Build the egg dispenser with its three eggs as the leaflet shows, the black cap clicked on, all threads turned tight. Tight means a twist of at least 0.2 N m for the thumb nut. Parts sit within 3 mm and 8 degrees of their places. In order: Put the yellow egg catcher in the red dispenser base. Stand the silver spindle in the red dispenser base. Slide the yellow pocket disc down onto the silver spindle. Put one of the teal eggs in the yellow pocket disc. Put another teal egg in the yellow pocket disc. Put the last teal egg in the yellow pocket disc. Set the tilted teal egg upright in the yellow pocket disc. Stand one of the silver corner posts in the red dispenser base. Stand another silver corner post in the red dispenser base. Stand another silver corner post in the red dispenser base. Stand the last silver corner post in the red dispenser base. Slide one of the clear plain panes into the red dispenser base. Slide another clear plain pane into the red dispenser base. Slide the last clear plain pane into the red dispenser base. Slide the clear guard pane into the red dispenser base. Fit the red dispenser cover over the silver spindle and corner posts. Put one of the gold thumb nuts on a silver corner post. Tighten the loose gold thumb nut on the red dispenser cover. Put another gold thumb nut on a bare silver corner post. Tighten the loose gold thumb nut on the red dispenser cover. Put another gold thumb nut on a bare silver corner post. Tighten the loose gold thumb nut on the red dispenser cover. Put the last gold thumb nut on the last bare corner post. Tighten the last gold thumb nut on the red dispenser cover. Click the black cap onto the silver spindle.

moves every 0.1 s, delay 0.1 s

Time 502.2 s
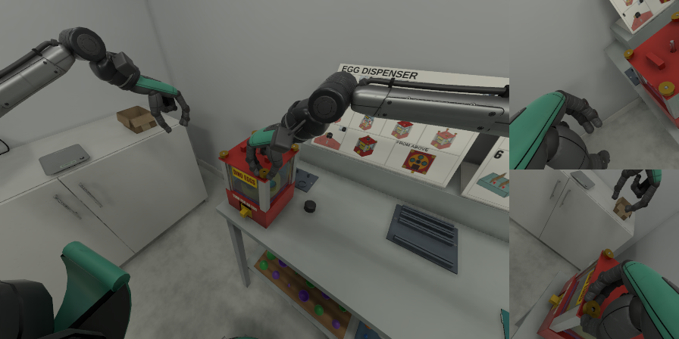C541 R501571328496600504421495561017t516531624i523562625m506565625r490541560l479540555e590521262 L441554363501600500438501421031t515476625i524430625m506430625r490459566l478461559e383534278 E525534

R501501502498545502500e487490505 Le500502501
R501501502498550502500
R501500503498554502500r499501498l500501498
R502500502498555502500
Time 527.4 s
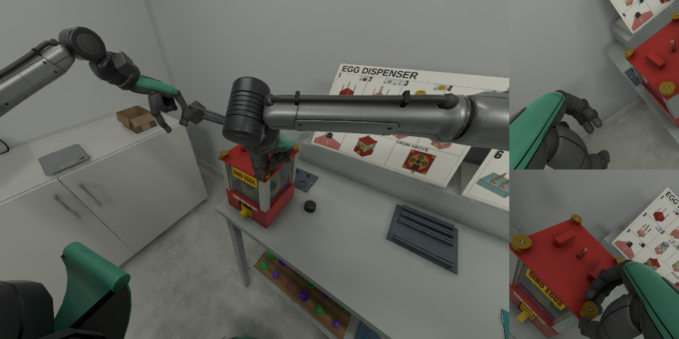C541 R501571329496600504540498592024t517527624i524566625m506567625r491541558l478540552e572519270 L441554363501600500438501421031t515476625i524430625m506430625r490459566l478461559e383534278 E525534

R500500500500477499500t500504499e519500493
R500500500501455498500
R501500498502446498500e541509483
R502499498502446499500
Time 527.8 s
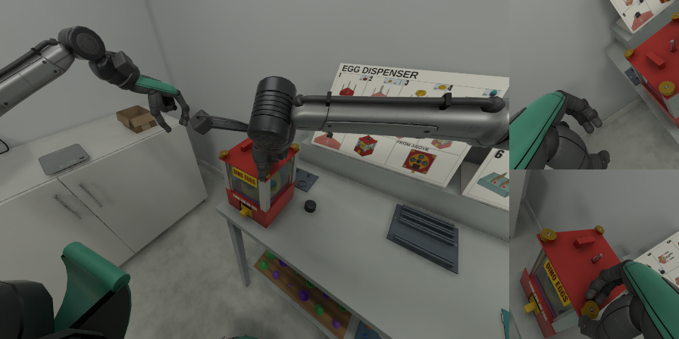C541 R501571329497600504500496600023t518529624i524566625m506567625r491541558l478540552e579519268 L441553362501600500438501421031t515476625i524430625m506430625r490459566l478461559e383534278 E525534

R501499499502447499500t499503500
R500499499502450499500
R500499499502451499500t499501500
R500499499502452499500
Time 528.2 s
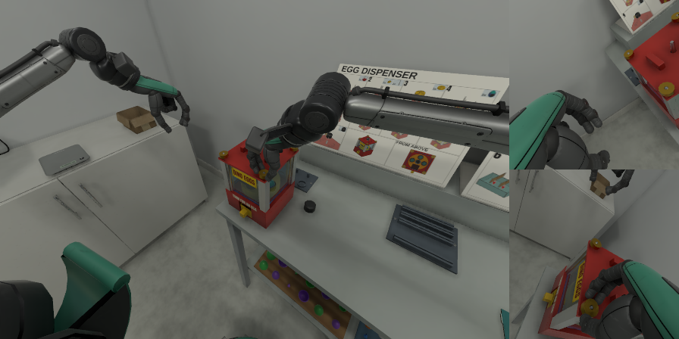C541 R501571328497600504432495573022t517531624i524567625m506567625r491541558l478540552e590526263 L441554363501600500438501421031t515476625i524430625m506430625r490459566l478461559e383534278 E525534

R501499500502450499500t497498500i500496500m500501500r499500508l501499507e488522509
R501499499502448499500
R501499500502446499500t499499500i500501500m500499500
R501499500502445499500t501506499i499499499m500496499r500500501l500500501e456505520
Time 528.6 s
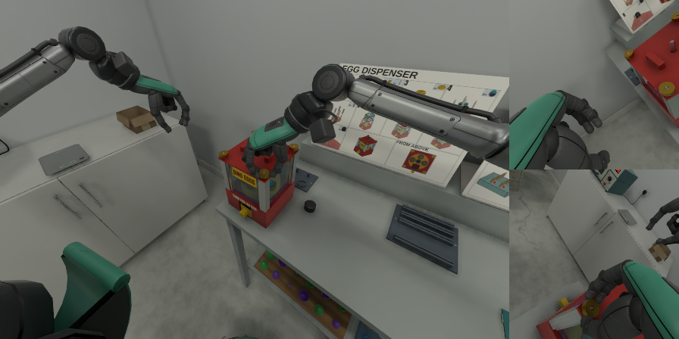C541 R501571328497600504400496509023t515529624i524565625m506569625r490540565l479539558e585535266 L441553362501600500438501421031t515476625i524430625m506430625r490459566l478461559e383534278 E525534

R500499500501465499500t501511497i499496498m500494498r500500497l500500497e469494513
R499499499500507500500t501512497i499495499m500494498l501500497
R499500499499540501500r500500497e536494484 L501499499
R499500499498553502500t499510498i500498500m500496499r500500497l501501498
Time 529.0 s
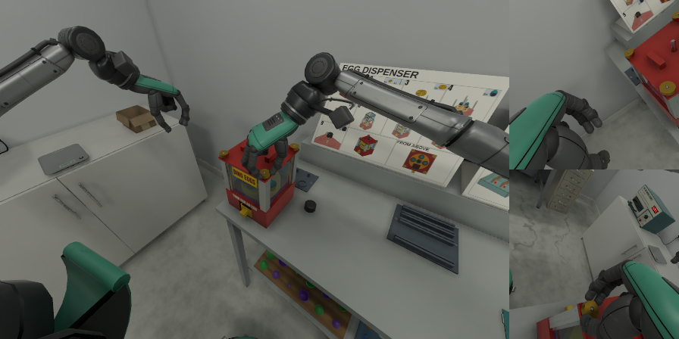C541 R502571328496600504401497487018t516532623i523563624m506566624r490540563l479539556e577535270 L441554362501600500438501421031t515476625i524430625m506430625r490459566l478461559e383534277 E525534

R499500500498553503500t500510497l500500498
R498500501498550503500t500510497i499496499m500494498r500500497l500500498e521471485
R499500502498547502500t501511497i499495499m500492498r500501497l500500498
R499501502498546502500l500501498e500474496
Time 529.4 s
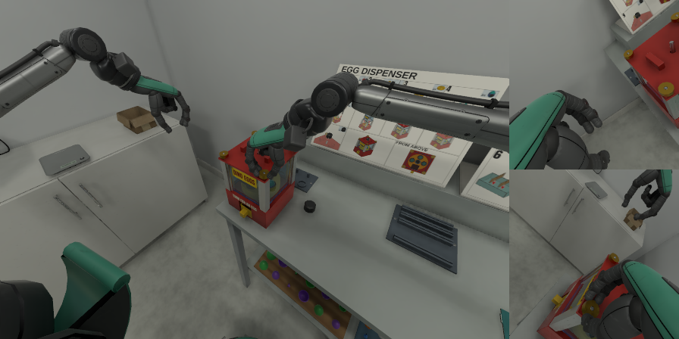C541 R501571328496600504418495558018t515532624i524563625m506567625r490540559l479540554e590528263 L441554363501600500438501421031t515476625i524430625m506430625r490459566l478461559e383534278 E525534

R500501502499546502500e494494503
R501501502498549502500t500512496m500494498r500501498l500501498
R501501503498553502500
R501501503498555501500
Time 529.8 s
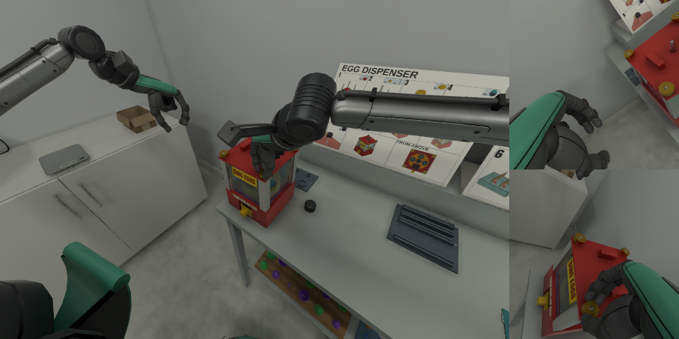C541 R500570328495600503474495596018t516532624i524563625m506566625r490542557l478541552e587521263 L441553362501600500438501421031t515476625i524430625m506430625r490459566l478461559e383534278 E525534

R502500503498555501500i499497499r499501499l500501500
R503500503498555502500t500506498i500499499m500497499r500501500
R504501503497555502500t500501500i500501500m500501500r500500501l500500501e453499514
R503501501498528500500t501500500i500502500m500502500l500499500e474496506
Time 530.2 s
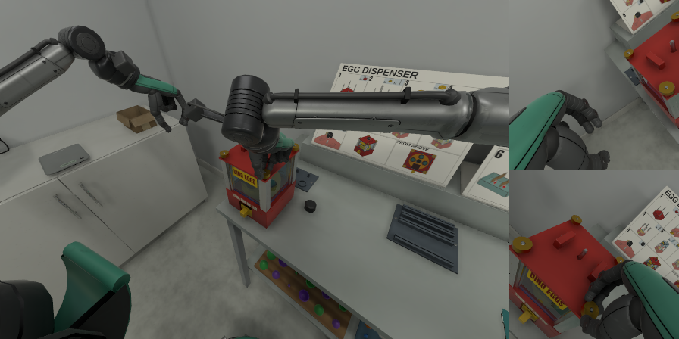C541 R500570329495600505542498591019t516530624i524562624m507565625r490542556l478542551e572518270 L441553362501600500438501421031t515476625i524430625m506430625r490459566l478461559e383534278 E525534

R501500500500485498500t501501500i500503501m500503501r500499500
R501501499501456498500t501501499m500502500
R502500498501446498500m500501500e545504485
R502500498502445498500t499502499m500499500
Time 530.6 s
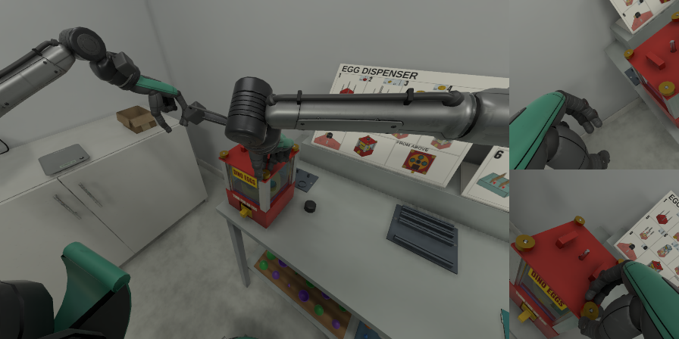C541 R500571329496600504528497596025t517527624i524565625m507568625r490541557l478541551e572518270 L441554363501600500438501421031t515476625i524430625m506430625r490459566l478461559e383534278 E525534

R500500498502445498500m500499500
R499500498502446498500t499503500
R500499498502448499500t499502500e520517491
R501499499502451499500
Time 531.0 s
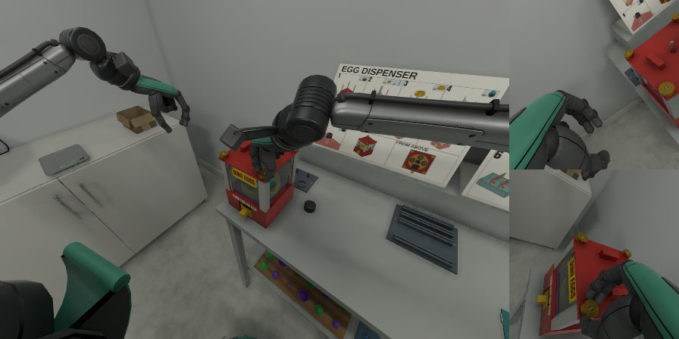C541 R501571329497600504452495588022t516529624i524566625m507567625r490541557l478541551e588523264 L441554363501600500438501421031t515476625i524430625m506430625r490459566l478461559e383534278 E525534

R501499499501453499500
R501499499501453499500i500498500m500501500r500499510l501498508
R501499499502450499500t499503501i500499500
R501499499502447499500l501499507
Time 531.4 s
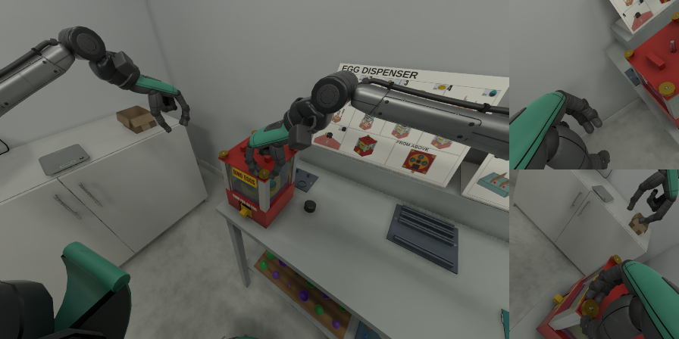C541 R501571328497600504407496537022t516530624i524565625m507568625r490540562l478539555e589531264 L441553362501600500438501421031t515476625i524430625m506430625r490459566l478461559e383534278 E525534

R501499500502445499500t500499500i500499500m500499500e460509520
R501499500502450499500t501504498i499496499m500496499r500500499l500501500e457497519
R499499500500485500500t501509496i499494498m499494498r500500497l500500497
R499500500499527500500t501512496i499493498m499493498l501500497e524494490
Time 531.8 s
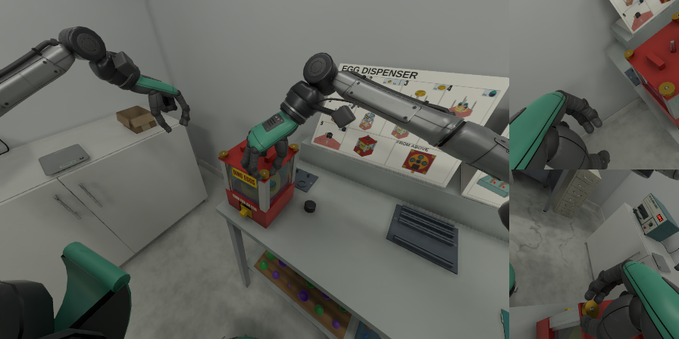C541 R502571328495600504405497468020t516530624i523564625m507567625r490540566l479539559e575536271 L441554362501600500438501421031t515476625i524430625m506430625r490459566l478461559e383534278 E525534

R500500499498549501500i499495499m500496499r500500497l501500497
R500499499498552502500t500513497r500500497l501501498
R499500501498550503500t500511497m500495498l500500498e527477483
R499500502499548502500i499495498m500493497r500500497l500500498
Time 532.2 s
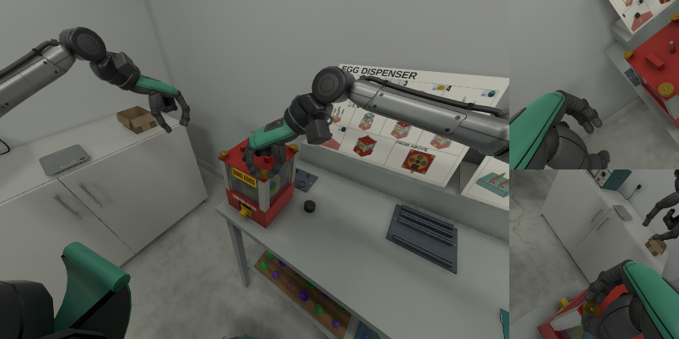C541 R501571328496600503406495533017t515533623i523563625m506568625r490540562l479540555e586533266 L441553363501600500438501421031t515476625i524430625m506430625r490459566l478461559e383534278 E525534

R499501502499547502500l500500498
R500501503499546502500r500500497l500501498e497479498
R501500503499543502500e491496505
R502500503499528501500
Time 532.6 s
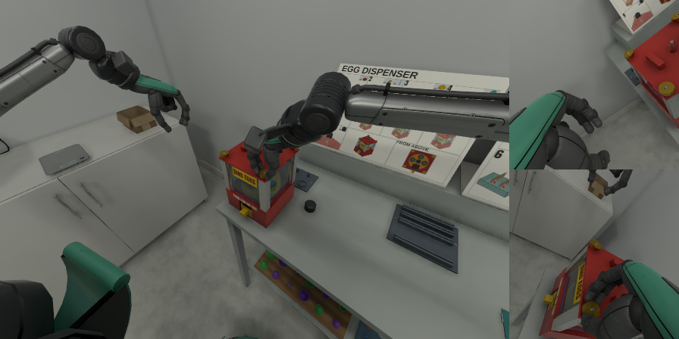C541 R500570328496600504447494584017t516532623i523562625m507567624r491540559l479540553e590521262 L441553363501600500438501421031t515476625i524430625m506430625r490459566l478461559e383534278 E525534

R502500503500511501500m499494499r499501498l500501498
hold
hold
R502501502498522500500m500496498r500502499
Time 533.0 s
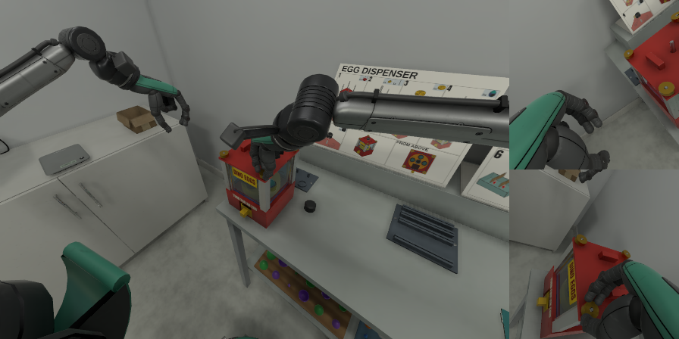C541 R500570329495600505462494592017t516532624i523562624m506565625r490541557l478541551e588521263 L441553363501600500438501421031t515476625i524430625m506430625r490459566l478461559e383534278 E525534

R502502503497545501500
R502502503497555502500
R503501503498555502500t498509497i500497499m500497499e457490516
R503501503498555501500t499503499i500499500m500499500
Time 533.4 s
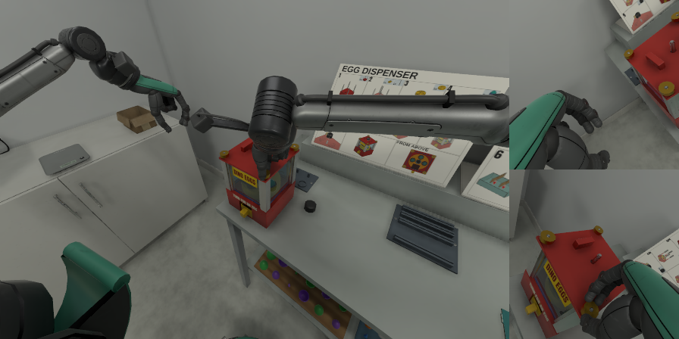C541 R500570329494600504521497598017t516531624i523561624m506565624r490543556l478541551e579518267 L441553363501600500438501421031t515476625i524430625m506430625r490459566l478461559e383534278 E525534

R504501502497548501500t500501500i500501500m500501500r500499500
R503501500499511499500t501500500i500503501m500502501
R501501499500471498500i500503500m500503500e524499493
R501501498501450497500m500501500
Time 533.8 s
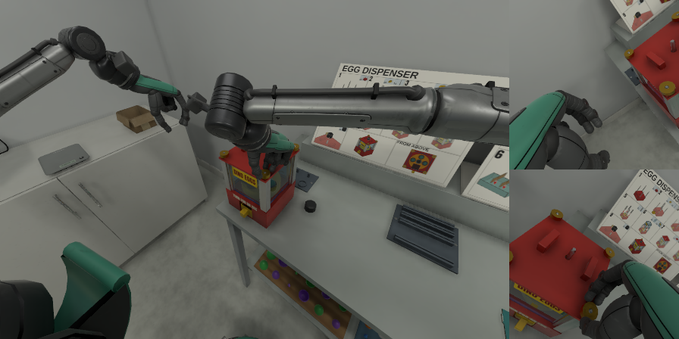C541 R501570330496600505555499583022t516527624i524563625m506566625r490542556l478541551e566517271 L441554362501600500438501421031t515476625i524430625m506430625r490459566l478461559e383534278 E525534

R501501498502445498500e544504484
R501501498502444498500m500499500
R500500498502445498500t499503499
R500499498501448499500e527513487
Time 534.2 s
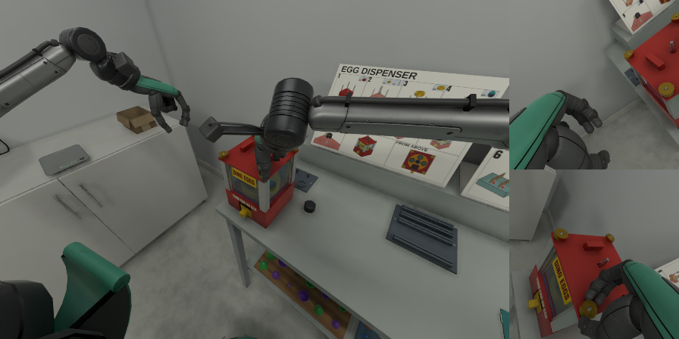C541 R501571329497600504481495598023t517528624i524565624m506566624r490542556l478541551e583519266 L441554363501600500438501421031t515476625i524430625m506430625r490459566l478461559e383534278 E525534

R500499498501451499500t499503499
R500498499502453499500i499498500e509518497
R500499499502453500500
R501499499502453500500t499500500i500501500r500499510l501498509
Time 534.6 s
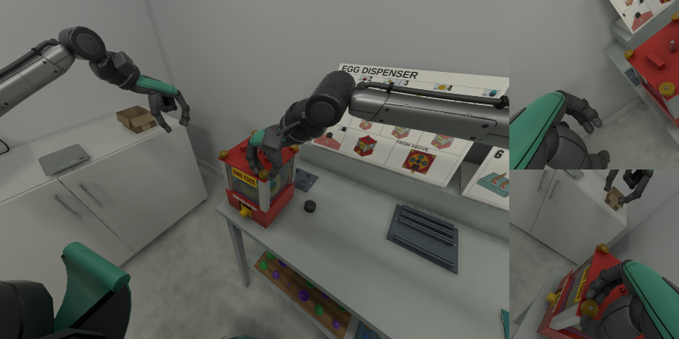C541 R501571329497600504422495563021t516530623i523566625m506567624r490542556l478541551e590525262 L441553363501600500438501421031t515476625i524430625m506430625r490459566l478461559e383534278 E525534

R501499499502450499500t499505499i500498499m500497499r500499508l501498507
R501499499502448498500t500510498i500495499m500495499r500500503l500500503
R500500499501446498500t501511497m500494498r500500497l500500498e459507519
R500500499501456499500m500494498r500500497l500500498e461495517
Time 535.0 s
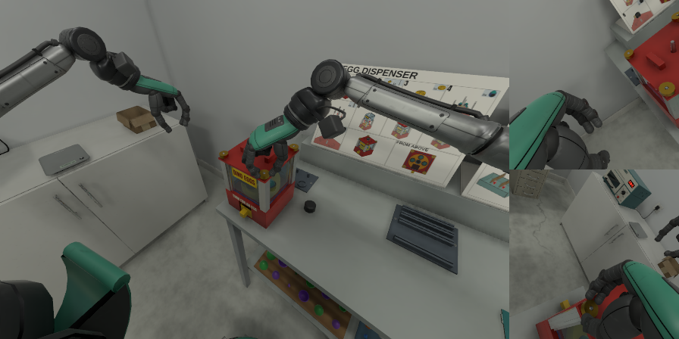C541 R502571328496600504400497495018t516533623i524564624m506567624r490541562l479540557e583535267 L441554363501600500438501421031t515476625i524430625m506430625r490459566l478461559e383534278 E525534

R499500500500494500500i499496499m500493498r500500497l501501498
R499501499499532501500t499509498l501501498e530495487
R499501499498550502500t498504499i500501500m500498500r500501497l500501498
R499501500498553502500t498503499m500499500r500501499
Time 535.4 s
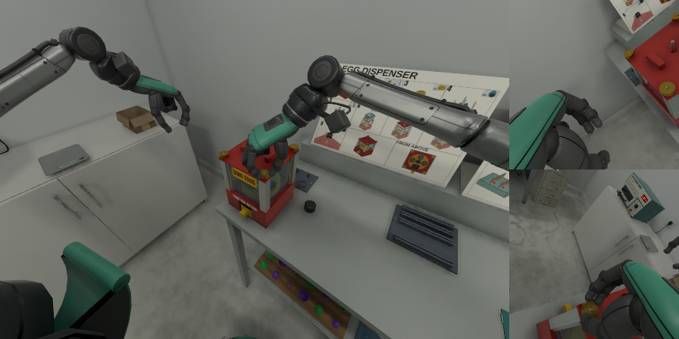C541 R501571328496600504400496499016t516532623i523562624m506565624r490541559l479541554e580534269 L441554363501600500438501421031t515476625i524430625m506430625r490459566l478461559e383534278 E525534

R499501501498550502500e525474483
R499501501499547502500m500496499r499500502l500500501
R499501501499545502500
R499501501499544502500t502505499r500500501e496479498
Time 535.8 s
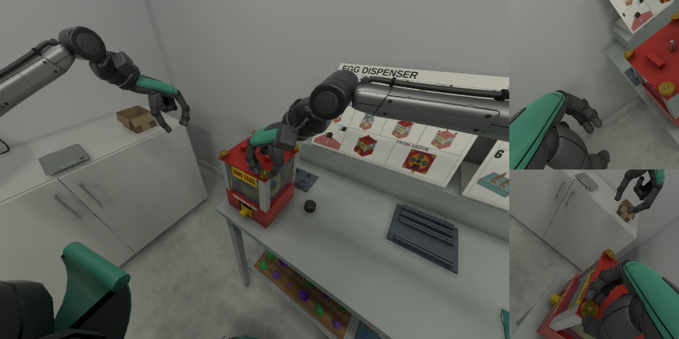C541 R501570328497600504424495565019t514531623i524564624m506566625r490541559l478541553e590524262 L441553362501600500438501421031t515476625i524430625m506430625r490459566l478461559e383534278 E525534

R499501501499545502500t503507499i499498500e489492505
R499501501498549502500t504508499r500501499
R499501501498552502500t504510498i499496499m500496499r500501498l500500499
R499500502499554502500t504511497i499494499m500495499
